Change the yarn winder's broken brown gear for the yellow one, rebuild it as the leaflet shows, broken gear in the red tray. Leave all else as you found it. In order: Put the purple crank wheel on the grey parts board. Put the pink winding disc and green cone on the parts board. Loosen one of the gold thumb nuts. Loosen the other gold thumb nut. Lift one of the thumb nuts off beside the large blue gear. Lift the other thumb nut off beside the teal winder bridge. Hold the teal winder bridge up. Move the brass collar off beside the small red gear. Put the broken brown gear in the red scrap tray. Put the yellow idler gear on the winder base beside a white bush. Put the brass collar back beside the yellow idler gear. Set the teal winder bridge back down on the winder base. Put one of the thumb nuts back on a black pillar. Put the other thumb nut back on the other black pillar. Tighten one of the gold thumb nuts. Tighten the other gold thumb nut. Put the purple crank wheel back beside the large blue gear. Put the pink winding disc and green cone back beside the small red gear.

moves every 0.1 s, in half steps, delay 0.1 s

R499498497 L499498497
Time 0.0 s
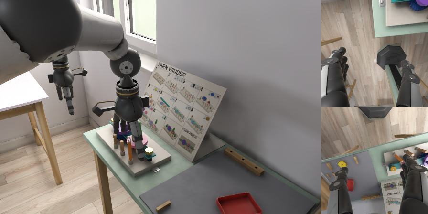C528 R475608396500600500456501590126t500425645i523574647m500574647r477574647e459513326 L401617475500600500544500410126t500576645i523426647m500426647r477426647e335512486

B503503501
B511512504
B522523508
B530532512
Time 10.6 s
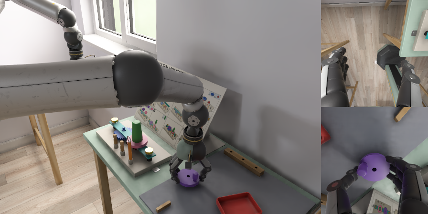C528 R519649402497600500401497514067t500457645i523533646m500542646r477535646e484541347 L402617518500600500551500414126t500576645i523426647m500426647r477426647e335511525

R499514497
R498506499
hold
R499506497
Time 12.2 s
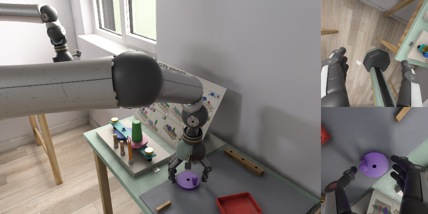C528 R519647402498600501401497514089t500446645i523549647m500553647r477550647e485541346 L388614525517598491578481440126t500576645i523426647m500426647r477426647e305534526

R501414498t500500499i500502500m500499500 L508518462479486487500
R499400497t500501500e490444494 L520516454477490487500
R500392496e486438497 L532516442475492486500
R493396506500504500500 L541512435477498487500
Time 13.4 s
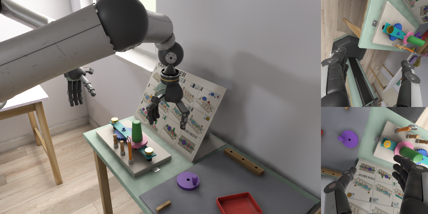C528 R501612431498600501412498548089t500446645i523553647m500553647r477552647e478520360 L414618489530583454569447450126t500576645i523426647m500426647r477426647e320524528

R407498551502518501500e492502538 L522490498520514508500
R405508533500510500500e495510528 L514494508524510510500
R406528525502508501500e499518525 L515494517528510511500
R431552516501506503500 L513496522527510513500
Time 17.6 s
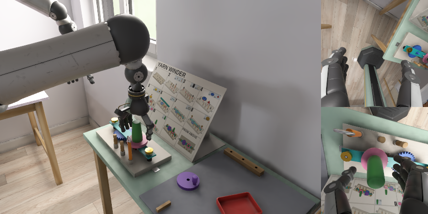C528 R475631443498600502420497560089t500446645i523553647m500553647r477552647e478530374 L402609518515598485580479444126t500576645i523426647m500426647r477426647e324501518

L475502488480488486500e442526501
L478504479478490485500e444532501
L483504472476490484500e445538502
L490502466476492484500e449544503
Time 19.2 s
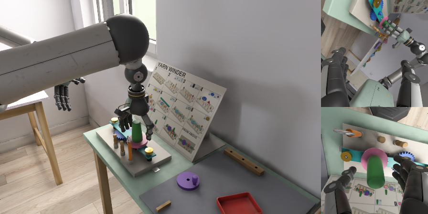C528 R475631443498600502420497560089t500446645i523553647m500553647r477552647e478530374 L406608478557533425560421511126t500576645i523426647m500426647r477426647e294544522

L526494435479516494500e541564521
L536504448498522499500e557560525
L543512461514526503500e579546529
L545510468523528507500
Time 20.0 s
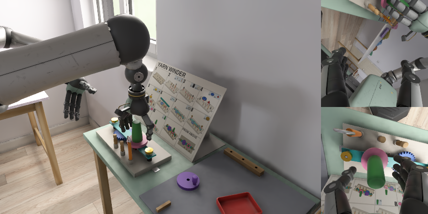C528 R475631443498600501420497560089t500446645i523553647m500553647r477552647e478530374 L419610459533533411563422495126t500576645i523426647m500426647r477426647e320562531

L513500494522512511500e557476508
L512498498524510510500e555470507
L509498504524510510500e552466504
L509498510526508510500e551456501
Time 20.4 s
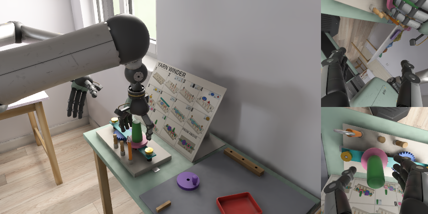C528 R475631443498600501420497560089t500446645i523553647m500553647r477552647e478530374 L423610458519551416567431473126t500576645i523426647m500426647r477426647e333556533

L507496514528506511500e549454502
L506494517529506509500e546450497
L506494524529504509500e543448494
L505490530529502509500e537446493
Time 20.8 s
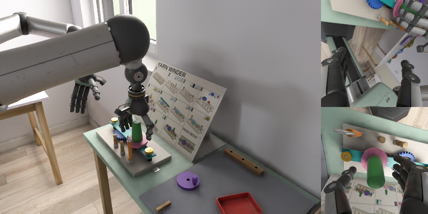C528 R475631443498600501420497560089t500446645i523553647m500553647r477552647e478530374 L424610462511568427570443457126t500576645i523426647m500426647r477426647e342546533

L504488534529502507500e534448490
L503486536529500507500e530446488
L502484538529498507500e527446487
L502480539529498507500e523444485
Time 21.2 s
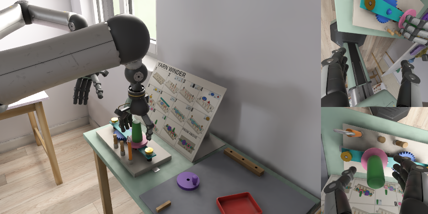C528 R475631443498600501420497560089t500446645i523553647m500553647r477552647e478530374 L425609471505583444573458446126t500576645i523426647m500426647r477426647e348535532

L501478541527498507500e519444484
L499476540528496505500e516448483
L496474542526494504500e514452480
L496472542525494503500e513454479
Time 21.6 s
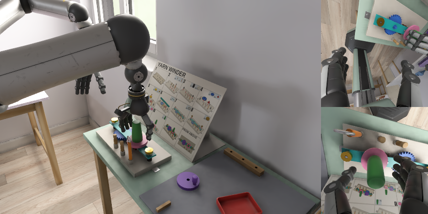C528 R475631443498600501420497560089t500446645i523553647m500553647r477552647e478530374 L425605481503593462576474441126t500576645i523426647m500426647r477426647e352523528

L497472540525496503500e512456481
L496472537522494504500e510460480
L496472533520494504500e507462481
L496472531518494503500e505466483
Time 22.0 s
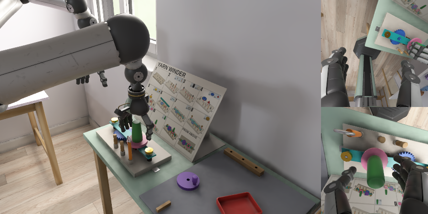C528 R475631443498600502420497560089t500446645i523553647m500553647r477552647e478530374 L425599491501598479579486441126t500576645i523426647m500426647r477426647e352513524

L495474528517494500500e505470483
L494478526514496501500e504474484
L494478521513496501500e503478486
L495480517513496501500e504482489
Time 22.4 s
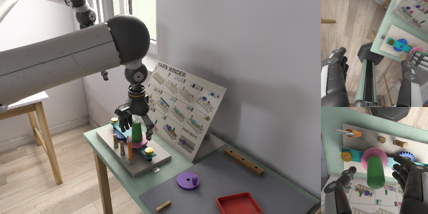C528 R475631443498600501420497560089t500446645i523553647m500553647r477552647e478530374 L424594498501600491582495443126t500576645i523426647m500426647r477426647e352507521

L497482514510496502500e506484490
L496486511506498500500e506486490
L496490505504498500500e505492493
L497494501
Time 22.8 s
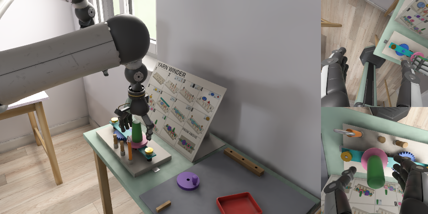C528 R475631443498600502420497560089t500446645i523553647m500553647r477552647e478530374 L423590502500600498583499445126t500576645i523426647m500426647r477426647e351503519

L498496499502500501500
hold
hold
R497518497
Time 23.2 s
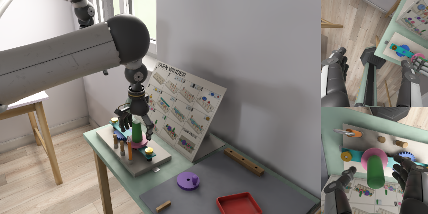C528 R475631443498600502420497560089t500446645i523553647m500553647r477552647e478530374 L423590503500600500584500445126t500576645i523426647m500426647r477426647e351502519

R495536496
R495540496
R499534497
R499518497
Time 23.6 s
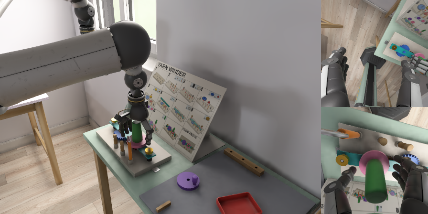C528 R474637443498600501420497560089t500446645i523553647m500553647r477552647e478534375 L423590502500600500584500445126t500576645i523426647m500426647r477426647e351502519

R499504497 L499498497
hold
hold
Rt500503500i500497500m500497500r500496500
Rt500507500i500493500m500493500r500493500
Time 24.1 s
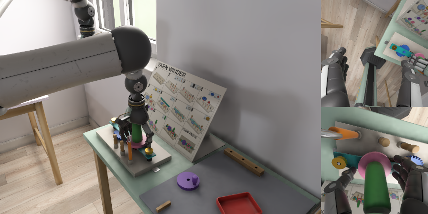C528 R474640443498600501420497560089t500446645i523553647m500553647r477552647e478536375 L423590502500600500584500445126t500576645i523426647m500426647r477426647e351502519

Rt500510500i500490500m500490500r500490500
Rt500510500i500489500m500489500r500489500
Ri500489500m500489500r500489500
Rt500506500i500489500m500501500r500488500
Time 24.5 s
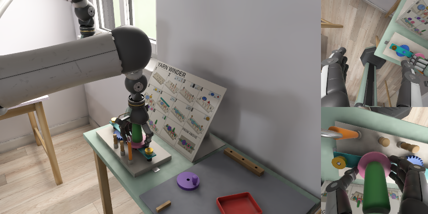C528 R474640443498600502420497560071t500455645i523542647m500544647r477541647e479536375 L423590503500600500584500445126t500576645i523426647m500426647r477426647e352502519

Rt500493500i500501500m500501500r500488500
Rt500498500i500500499m500499500r500501500
Rt500512499i500494499m500492499r500496499
Rt500526496i500486498m500486498r500489497
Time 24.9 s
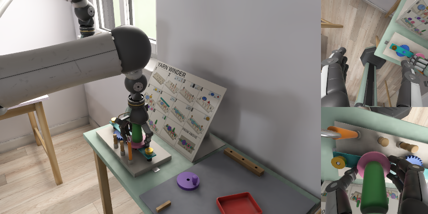C528 R474640443498600502420497560074t500452645i523541646m500544647r477536647e478535375 L423590503500600500584500445126t500576645i523426647m500426647r477426647e351502519

Rt500534493i500481498m500482498r500483497
Ri500481497m500482498r500483497
R499492497t500533492i500479496m500479497r500481496
R500482496
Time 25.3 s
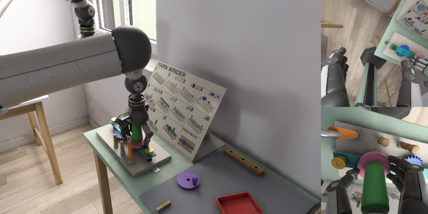C528 R474640443498600502420497560068t500456645i523539646m500542646r477535646e478536375 L423590503500600500584500445126t500576645i523426647m500426647r477426647e352502519

R500474496m500479497
R500472496
R501470496
R506466496500502500500
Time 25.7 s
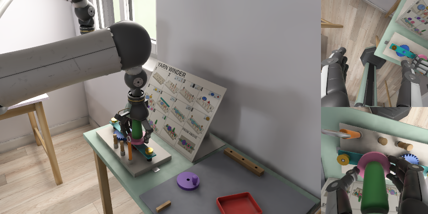C528 R475635442498600502420497560068t500456645i523539646m500542646r477534646e478533374 L423589502500600500584500445126t500576645i523426647m500426647r477426647e351502519

R526470489500508500500
R559484476500518500500
R581494459500524500500e509498467
R586498441500522500500e511498457
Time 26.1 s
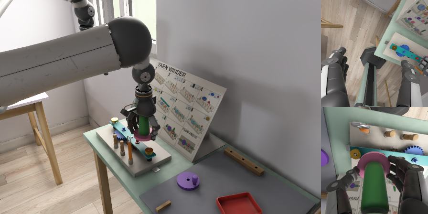C528 R484630439498600502427497568068t500456645i523539646m500542646r477534646e479531370 L423590503500600500584500445126t500576645i523426647m500426647r477426647e352502519

R585498428500516500500e513500447
R575498420501510498500e512502442
R574498417501508498500e510502444
R576498423500506500500e505502455
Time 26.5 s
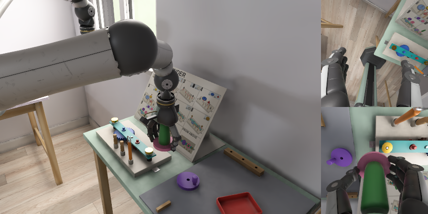C528 R502630423498600502435497576068t500456645i523539646m500542646r477534646e482530358 L423589502500600500584500445126t500576645i523426647m500426647r477426647e351502519

R585498439500506500500
R595498462498506499500
R604498483498504499500
R604500503500504500500
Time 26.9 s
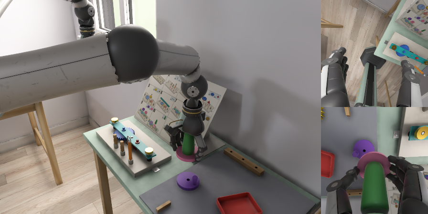C528 R522630412498600502438497578068t500456645i523539646m500542646r477534646e483531352 L423589502500600500584500445126t500576645i523426647m500426647r477426647e351502519

R595510510501504498500
R578528509
R551546507499502497500
R522562504
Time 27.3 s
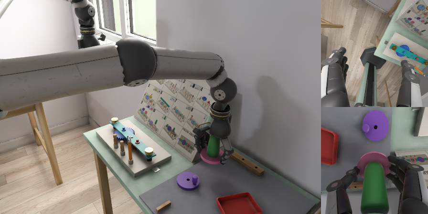C528 R542635414498600502440497580068t500456645i523539646m500542646r477534646e481541371 L423590503500600500584500445126t500576645i523426647m500426647r477426647e351502518

R502568501
R497560497
R497542497e492534510
R494528498
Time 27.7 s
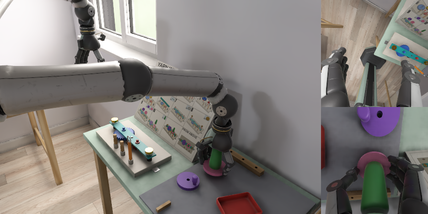C528 R544648414498600502440498580068t500456645i523539646m500542646r477534646e478554380 L423589502500600500584500445126t500576645i523426647m500426647r477426647e351502519

R494516498
hold
R494504498
hold
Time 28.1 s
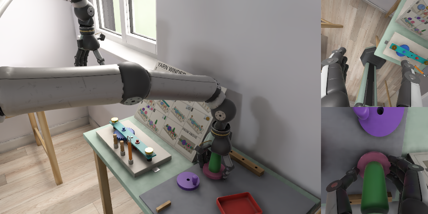C528 R544651414499600501440498580068t500456645i523539646m500542646r477534646e477556380 L423589502500600500584500445126t500576645i523426647m500426647r477426647e351502519

hold
Rt500519498i500489499m500488499r500490499
Rt500502500i500499500m500499500r500499500
R495500496t500499500i500501500m500501500r500501500
hold
R498496495t500499500i500501500m500501500r500501500
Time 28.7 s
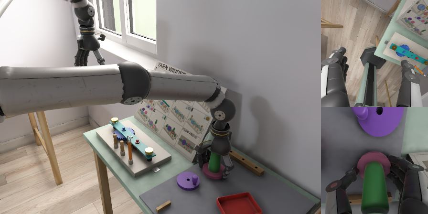C528 R544651415499600501440499580071t500455644i523540646m500543647r477536647e477556380 L423590502500600500584500445126t500576645i523426647m500426647r477426647e351503518

R498492495
R495486496t500496500i500504500m500504500r500504500
R494480498t500492500i500510500m500507500r500512500
R494470498t500489500i500512500m500510500r500516500
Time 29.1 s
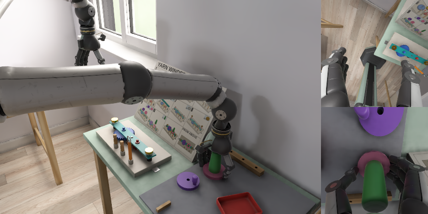C528 R544650414499600502440498580074t500453644i523542646m500545647r477537647e478555380 L423590502500600500584500445126t500576645i523426647m500426647r477426647e351502518

R495454496t500493500m500507500
R495434496t500498500i500504500m500503500
R495420496
R494416498
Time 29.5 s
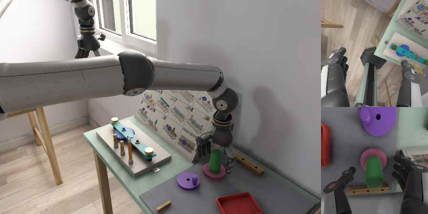C528 R544640415499600502440498580091t500445645i523553647m500553647r477552647e479548377 L423590502500600500584500445126t500576645i523426647m500426647r477426647e351502519

R491422501
R488444504
R486462507
R490482504
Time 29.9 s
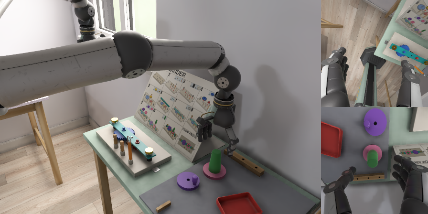C528 R543624415499600502440498580090t500445645i523553647m500553647r477553647e478537376 L423589502500600500584500445126t500576645i523426647m500426647r477426647e351502518

hold
hold
hold
hold
R493500497
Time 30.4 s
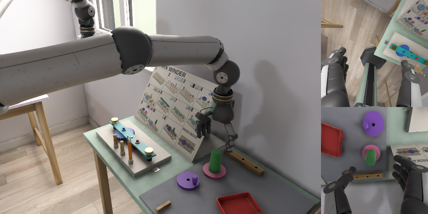C528 R543622416499600502440498580090t500445645i523553647m500553647r477553647e478536376 L423590502500600500584500445126t500576645i523426647m500426647r477426647e351502518

R491500496
R493498497
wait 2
Li500499500r500499500
Li500493497r500493497
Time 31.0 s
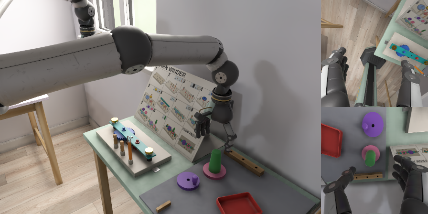C528 R542622416498600502440498580090t500445645i523553647m500553647r477553647e478536375 L423589502500600500584500445126t500576645i523426647m500426647r477426647e351502519

Li500486493r500486493
Li500482490r500482490
Li500480487r500480487
Li500485489r500485489
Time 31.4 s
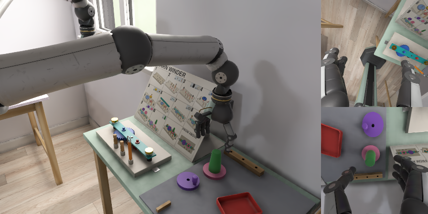C528 R542622416498600502440498580090t500445645i523553647m500553647r477553647e478536376 L423589502500600500584500445126t500576645i523411639m500426647r477411639e351502518

Li500490492r500490492
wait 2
Rt500499500i500501500r500502500
Rt500495502i500509499m500505501r500509499
Rt500487502i500530495m500512501r500530495
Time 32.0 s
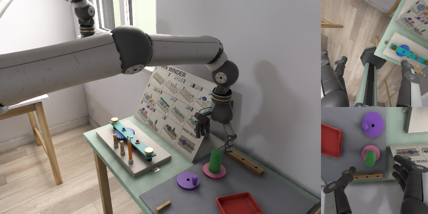C528 R542622416498600502440498580090t500445645i523553647m500553647r477553647e478536375 L423590502500600500584500445126t500576645i523398629m500426647r477398629e351502518

Rt500483501i500543486m500517500r500542486
Rt500484499i500536485m500515499r500536485
Ri500522487r500523487
hold
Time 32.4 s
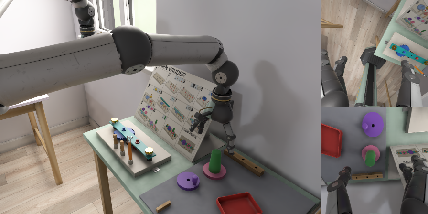C528 R542622416498600502440498580123t500429646i523593636m500570647r477592636e478536375 L423590502500600500584500445126t500576645i523398629m500426647r477398629e351502518

hold
Ri500501499
R493500497t500503500m500497500 L501502496t500497500m500503500
R480500496500504500500t500506500m500493500 L506510490500504500500t500494500m500506500
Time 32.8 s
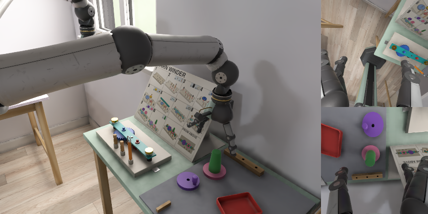C528 R542622416499600502440498580126t500424645i523602630m500574646r477602629e478536375 L423590502500600500584500445126t500575645i523398629m500426647r477398629e351502518

R467502496500510500500t500509500m500491500 L514518482500508500500t500491500m500509500
R454502497500514500500t500510500m500490500 L520526476500510500500t500490500m500510500
R443500497500516500500t500510500m500490500 L526534472500512500500t500490500m500510500
R434500498500518500500t500508500m500489500 L530542467501514498500t500492500m500511500
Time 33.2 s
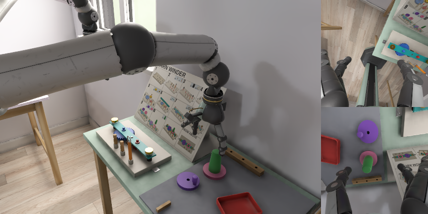C528 R534623416499600502447498585109t500435646i523602629m500562647r477602629e480533367 L427595499499600500580500440110t500565645i523398629m500437647r477398629e356503518

R429502500500520500500t500507499m500489500 L534546462501516498500t500494500m500511500
R426502501500522500500t500506499m500489500 L535548460500516500500t500494500m500511500
R426502501500522500500t500506499m500489500e504498469 L536548463500516500500t500494499m500511500
R423504504500522500500t500507500m500488500e502496479 L536548463501518498500t500493499m500511500
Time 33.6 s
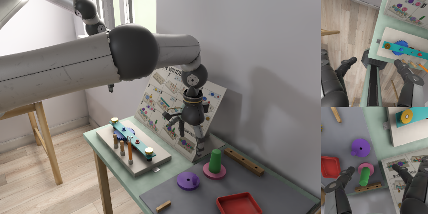C528 R519624416500600502461498592088t500443645i523602629m500549647r477602629e482531355 L435605491499600500572501431089t500557646i523398629m500451647r477398629e368507516

R425502509499522502500t500508500m500488500e498490493 L534548464501518498500t500492499m500511500
R428502512499522502500t500509500m500488500e497488503 L532550468501516498500t500491500m500512500
R427500521499522502500t500509500m500489500 L527554470501514498500t500491500m500512500
R428500525499524502500t500509500m500494500 L519558480498510499500t500491500m500511500
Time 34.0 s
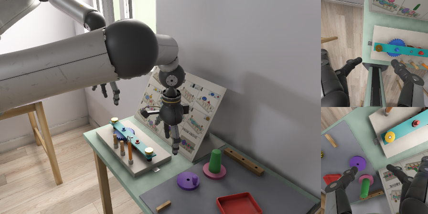C528 R503625419500600501477499597066t500451645i523602629m500535647r477602629e482529351 L443617483500600501563501422067t500549645i523398629m500464647r477398629e380511512

R432502529497522501500t500509500m500495500e498502527 L511558487498504499500t500491500m500505500e533530492
R439504529498520499500t500509500m500495500e493486534 L501550496t500491500m500504500
R449510525500518500500t500510500m500496500e495492530 L496540499501500498500t500490500
R467524513t500511500 L496526499t500489500
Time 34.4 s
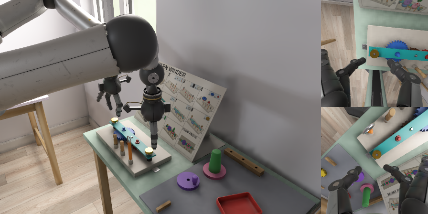C528 R489626425501600500494500600049t500461645i523602629m500528647r477602629e481528356 L445629481499600500560500420050t500539645i523398629m500472647r477398629e388518510

R485534505t500505499i500499501m500491498r500499501 L498518499t500497499m500506498
R496528499500502500500t500501500i500500499m500499500r500500499 Lt500485496i500504503m500525491r500504503
R499518497t500502500i500500499m500501500r500500499 Lt500498500i500499500m500499500r500499500
R498508499t500504500i500501499m500504501r500501499 Lt500497501
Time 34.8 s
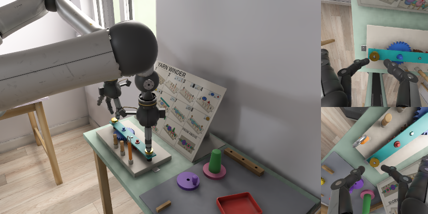C528 R486632426500600500497500600038t500467645i523602630m500524646r477601630e482531359 L445632481500600500560500420025t500528644i523399631m500486643r477399631e389520511

Lm500487504
hold
hold
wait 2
R500496500
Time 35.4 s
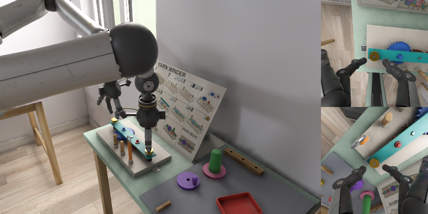C528 R486633426500600500497500600038t500471645i523603629m500527647r477603629e482531359 L445632481500600500560500420037t500528645i523397629m500474647r477397629e389520511

L497498501
R500498500
hold
hold
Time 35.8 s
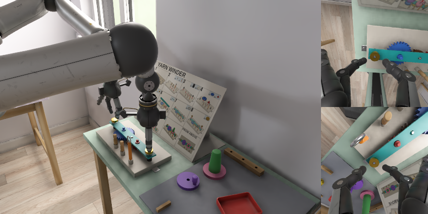C528 R487633427500600500497500600038t500471645i523603629m500527647r477603629e482531359 L445632481500600500560500420037t500528645i523397629m500474647r477397629e389520511

R496514499 L500514496
R494528498 L500528494e514532501
R497530497 L500528496e510538506
R499524497 L498522499e506532507
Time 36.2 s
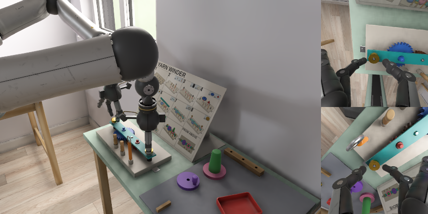C528 R486637426500600500497500600038t500471645i523603629m500527647r477603629e482533360 L445636480500600500560500420037t500528645i523397629m500474647r477397629e390523511

R498512499 L498512499e502518505
R496502499 L496502499
hold
hold
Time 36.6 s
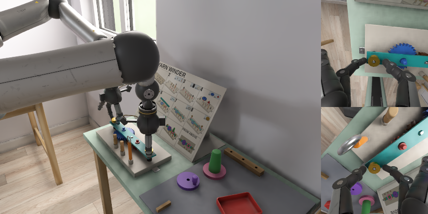C528 R486639426500600500497500600038t500471645i523603629m500527647r477603629e482535360 L445639481500600500560500420037t500528645i523397629m500474647r477397629e390527512

R478498485t500502500m500498500 L490498477t500498500m500502500
R461498478t500501500 L479498460t500496499i500501501m500506499r500501501
R470498505t500509498i500497503m500486496r500497503 L471498486t500485495i500505504m500522492r500505504
R493498538t500501500i500500501m500498500r500500501 L472498528t500474490i500506505m500537483r500506505
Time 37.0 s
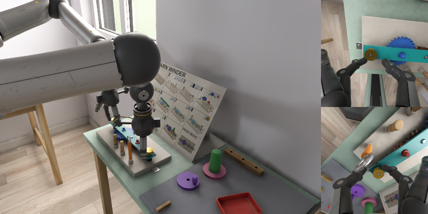C528 R481639424500600500497500600035t500472645i523603629m500525647r477603629e483535358 L443639476500600500560500420031t500526645i523398629m500477646r477398629e391527512

R536498538t500504499m500494498e493502538 L510500556t500501501i500499499m500495502r500499499
R572498514t500499501m500505502e497496514 L553500556m500483507
R564498480m500504501r500501499 L572500529t500514505
R526504461t500505499 L548512482t500508502
